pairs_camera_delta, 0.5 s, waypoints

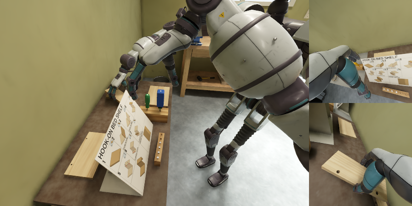R -256 -59 1119, -3 78 63, -69 44 -57, 78, tips 21 10 153, 29 108 155, 5 109 154. L 2 -52 477, -1 78 63, 92 -24 31, 119, tips 22 14 152, 30 -130 154, 6 -130 154. Base. Camera 727, 1 -78 -62

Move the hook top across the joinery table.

R: position x=+27 y=-39 z=+48 rotation rx=+0.2 ry=-26.1 rz=-21.8 grip=-15 thumb thumb_x=+4 thumb_y=+50 thumb_z=-11 index index_x=+0 index_y=-34 index_z=-5 middle middle_x=+1 middle_y=-18 middle_z=-3 | L: position x=+0 y=+0 z=+0 | base forward=+0 left=+0 turn_left=+0.0
